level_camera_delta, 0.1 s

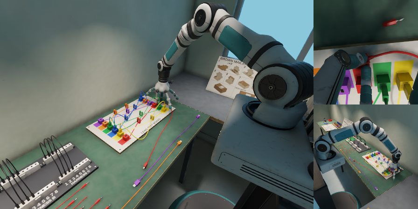R 68 571 951, -1 100 0, -13 0 -99, 81, tips 0 -10 146, 111 -36 129, 69 94 130, -10 15 151, -110 -36 130. Base. Camera 1367, 4 54 84, 100 -7 0

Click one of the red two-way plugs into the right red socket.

R499501497500500500495t500499501i501501500m500500499r504494496l499500499
